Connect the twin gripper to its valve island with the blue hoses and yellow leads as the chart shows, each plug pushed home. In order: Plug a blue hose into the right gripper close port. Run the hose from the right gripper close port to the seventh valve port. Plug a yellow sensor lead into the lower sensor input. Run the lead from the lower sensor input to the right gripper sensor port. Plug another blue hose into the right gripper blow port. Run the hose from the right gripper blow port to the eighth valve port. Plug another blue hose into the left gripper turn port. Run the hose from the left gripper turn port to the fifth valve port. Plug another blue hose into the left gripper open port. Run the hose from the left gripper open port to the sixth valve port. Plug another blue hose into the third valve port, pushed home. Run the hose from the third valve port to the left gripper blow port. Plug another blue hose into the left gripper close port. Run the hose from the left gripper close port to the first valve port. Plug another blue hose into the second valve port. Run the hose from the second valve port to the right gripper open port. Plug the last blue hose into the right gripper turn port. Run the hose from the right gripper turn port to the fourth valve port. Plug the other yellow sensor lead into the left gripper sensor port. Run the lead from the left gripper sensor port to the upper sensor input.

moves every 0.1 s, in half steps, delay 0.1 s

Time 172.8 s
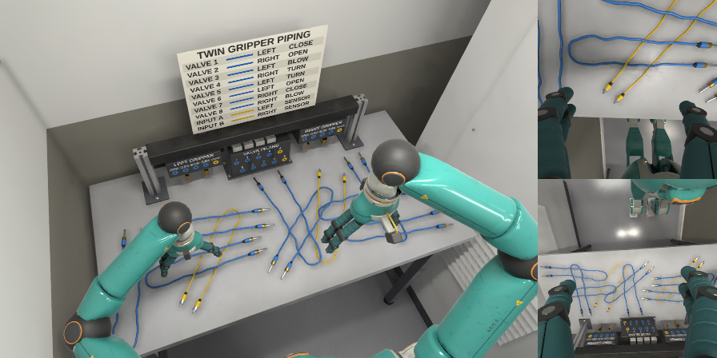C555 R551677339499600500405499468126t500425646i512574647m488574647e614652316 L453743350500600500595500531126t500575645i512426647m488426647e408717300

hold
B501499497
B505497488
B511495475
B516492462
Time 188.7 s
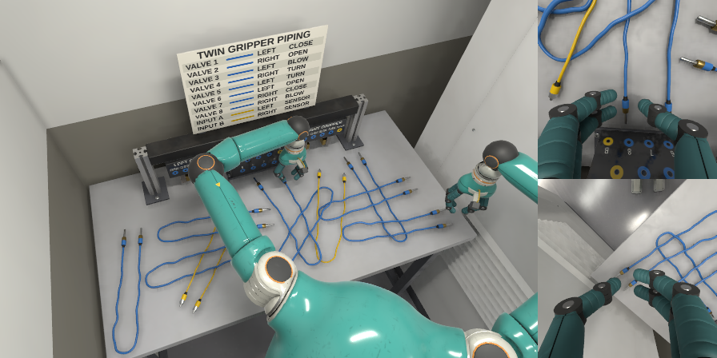C555 R640734389503600500407503536015t500483646i512515646m488515646e677679325 L521768440497600498408497461025t500522645i512479646m488479646e464706397

L491534526
L495520511e504498502
Le499494498
hold
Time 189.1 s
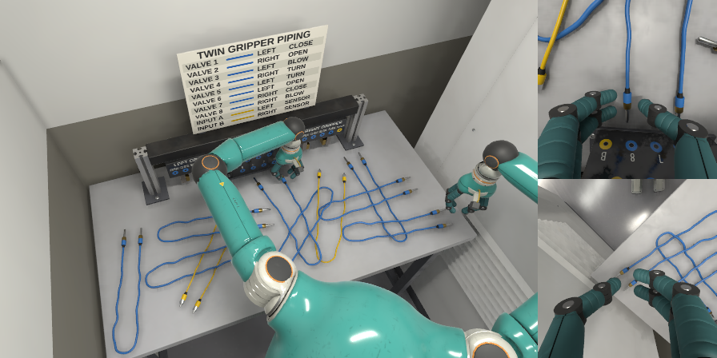C555 R640734389503600500407503536015t500483646i512515646m488515646e677679325 L520773444497600499408497461025t500522645i512479646m488479646e465707397

hold
Lt500497500i500503500m500503500
L500504503500498500500t500494498i500504499m500504499
L498508501t500498500i500502500m500502500
L498512501500496500500t500493498i500506499m500506499
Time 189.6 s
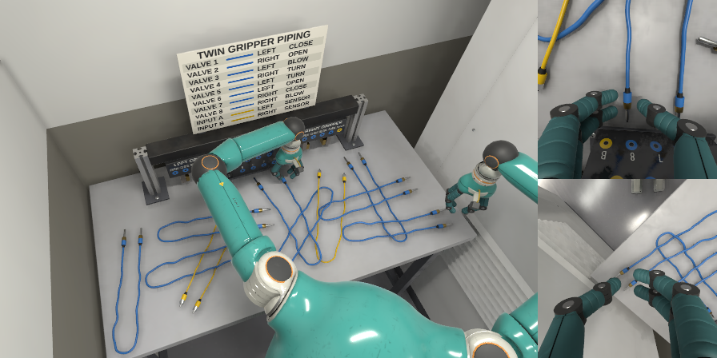C555 R640734389503600500407503536015t500483646i512515646m488515646e677679325 L520773444497600499408497460019t500518644i512482646m488482646e465707397

L498512501t500501501i500500501m500500501
L498512501499498498500t500494499i500504499m500504499
L497512500499496498500t500503502i500498501m500498501
L498510501t500503501
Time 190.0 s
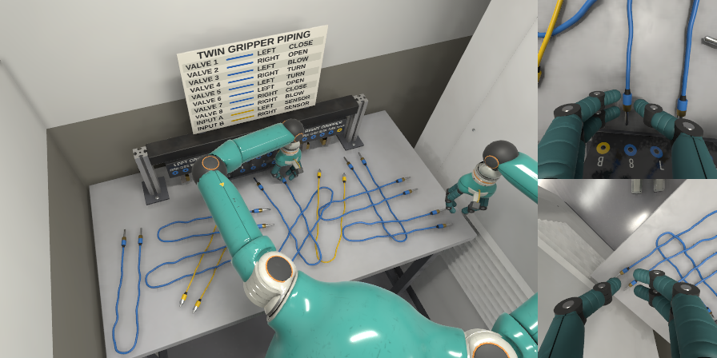C555 R640734389503600500407503536015t500483646i512515646m488515646e677679325 L520776444497600499409497458015t500516644i512484646m488484646e465708397

L497510502500498500500
L498512501500498500500
L498512501
L498510501500498500500
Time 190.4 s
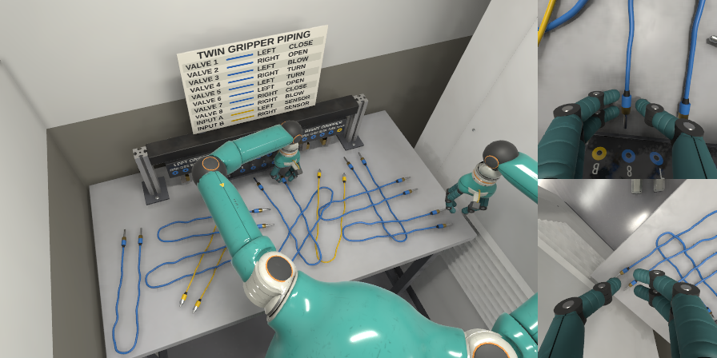C555 R640734389503600500407503536015t500483646i512515646m488515646e677679325 L519778444498600498410497456019t500519645i512483647m488483647e465709397

L498510501
L500512500
L500512500
L500512500
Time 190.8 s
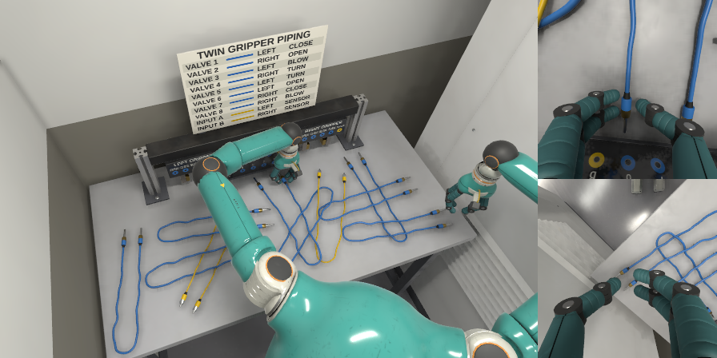C555 R640734389503600500407503536015t500483646i512515646m488515646e677679325 L519780445498600498411497455019t500519645i512483647m488483647e465710398

L500512500
L500500500
hold
Li500498500m500498500
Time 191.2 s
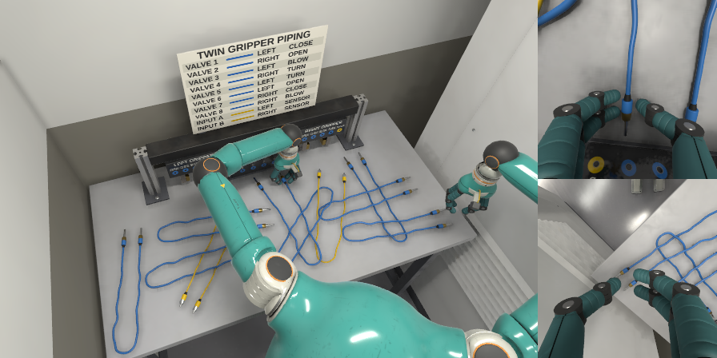C555 R640734389503600500407503536015t500483646i512515646m488515646e677679325 L519781445498600499411498455018t500519645i512483646m488483646e465711398

hold
hold
L500500500
Li500501500m500500501
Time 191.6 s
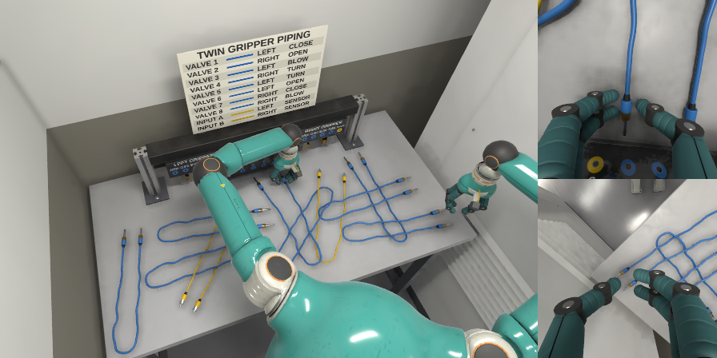C555 R640734389503600500407503536015t500483646i512515646m488515646e677679325 L519781445498600498411497455020t500519645i512482646m488482646e465711398

L500504500
L499506498503500500500t500496500i500503500m500503500
L499508498t500495500i500504500m500505500
Lt500495500i500504500
Lt500495500i500504500m500505500
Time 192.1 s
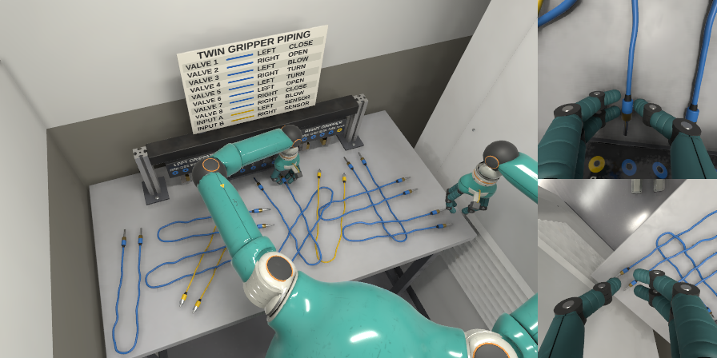C555 R640734389503600500407503536015t500483646i512515646m488515646e677679325 L519782445498600500410498455013t500515645i512484646m488485646e464711398

Lt500495500i500504500m500505500
Lt500501500i500504500m500499500
Li500504501m500499500
Lt500497499i500501500m500502499
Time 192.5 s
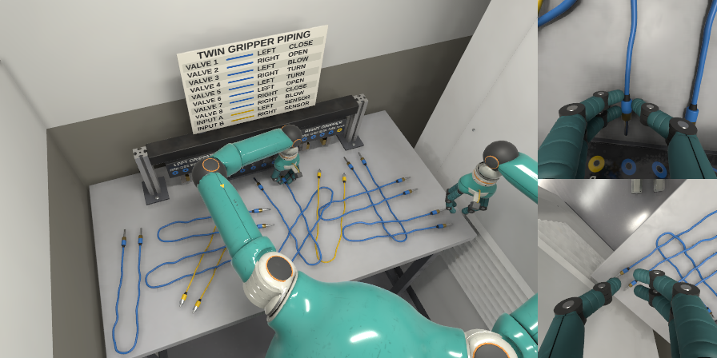C555 R640734389503600500407503536015t500483646i512515646m488515646e677679325 L519781445498600500410498455009t500514646i512488646m488486647e464711397

Lt500491497i500503498m500506498
Lt500486495i500506497m500510497
Lt500486494i500508496m500511496
hold
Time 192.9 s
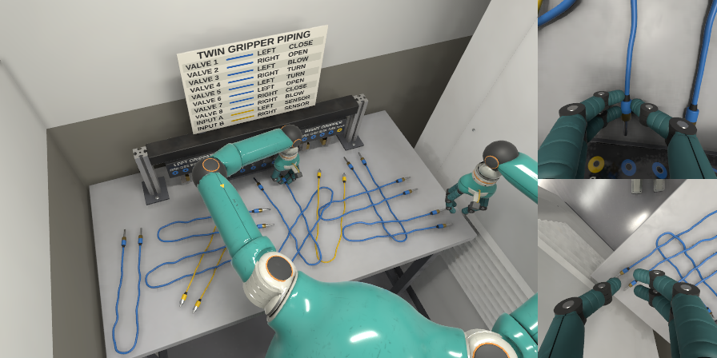C555 R640734389503600500407503536015t500483646i512515646m488515646e677679325 L519782445498600500411498455007t500512645i512489646m488486646e464711398

hold
Li500508497
hold
L496504498t500486494i500510497m500512496
L492500496t500485493i500510496m500513496
L490492493i500511496
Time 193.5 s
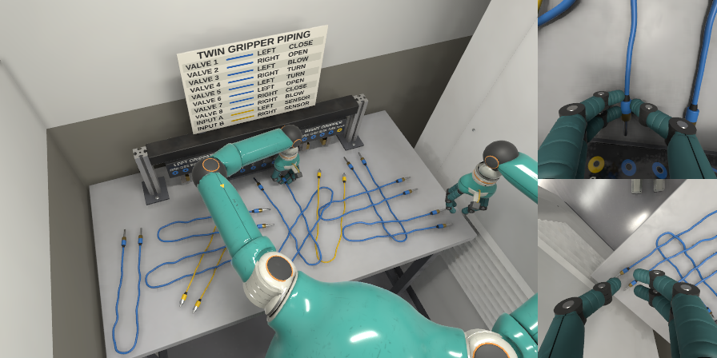C555 R640734389503600500407503536015t500483646i512515646m488515646e677679325 L519782445498600500410498455006t500511645i512489646m488486646e464711397

L497476485m500513495
L513458481500502500500t500485493
L535442480500504500500
L556436485498506501500
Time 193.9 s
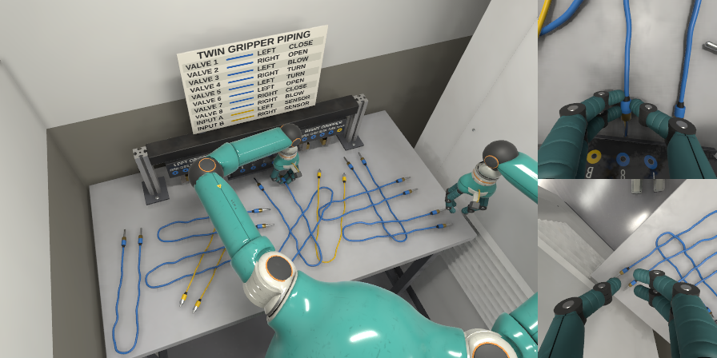C555 R640734389503600500407503536015t500483646i512515646m488515646e677679325 L519777442498600500410498456006t500511645i512489646m488487647e463708396

L577438487498508501500
L589444494499508498500
L588448513499510498500e578486533
L578450538500508500500e585482530
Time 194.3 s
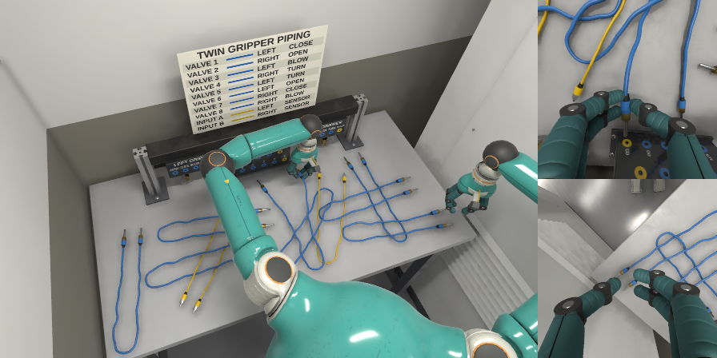C555 R640734389503600500407503536015t500483646i512515646m488515646e677679325 L534763439498600500408498461006t500511645i512489646m488486647e472706401

L561454552500508500500
L545462556500506500500
L526478550
L516490540t500493497i500506498m500507498
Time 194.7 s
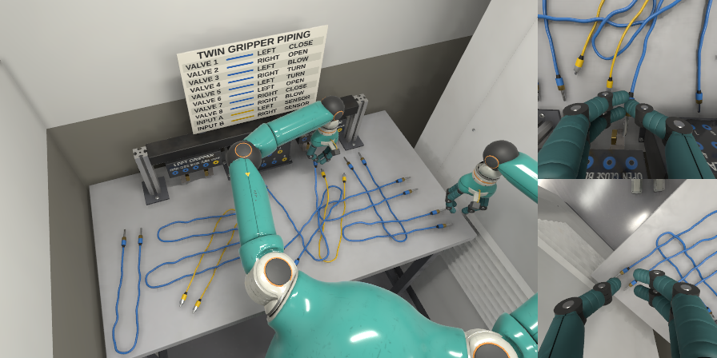C555 R640734389503600500407503536015t500483646i512515646m488515646e677679325 L548754449498600499406498466000t500502641i512495644m488494644e489703406

L506498523
L497502490500500500500t500504504i500500503m500499503
Lt500503504m500500503
L495500493i500501502m500501502
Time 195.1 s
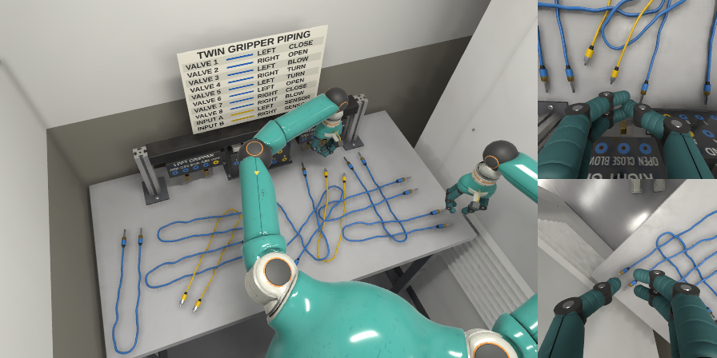C555 R640734389503600500407503536015t500483646i512515646m488515646e677679325 L550752453498600499406497467000t500503643i512495645m488495645e494703407

Lt500496498i500504498m500504498
Lt500491496i500508496m500508496
Lt500488494i500510495m500510495
L499502498t500486493i500511495m500511495
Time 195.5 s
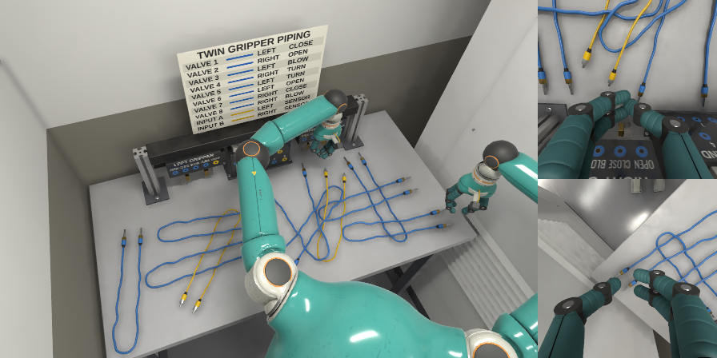C555 R640734389503600500407503536015t500483646i512515646m488515646e677679325 L549752452498600499406498467000t500503644i512496646m488496646e493703407

L493516490500504500500t500495496i500505497m500505497
L484534484500510500500t500509500i500492500m500492500
L470554489500518500500t500519502i500484501m500484501
L460566499500524500500t500518502i500484501m500484501
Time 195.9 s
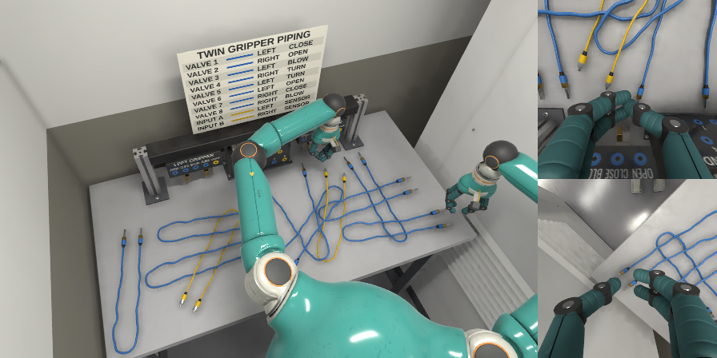C555 R640734389503600500407502536015t500483646i512515646m488515646e677679325 L548756450498600499405497470000t500504643i512495645m488495645e490704406

L457570508500522500500
L464566515500516500500
L474554516t500502500
L484540512i500499500e498510501
